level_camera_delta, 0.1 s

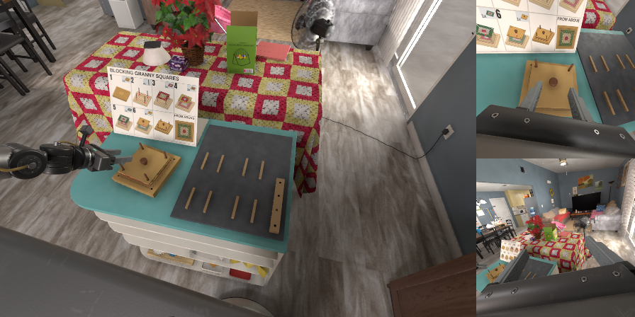R 520 182 210, -25 7 97, 96 -6 26, 110. L -412 624 504, 40 68 61, 85 -3 -53, 50. Base. Camera 1585, 0 79 62, 100 0 0

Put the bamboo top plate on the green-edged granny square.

R500500500 L491475486500501500500 B500500500
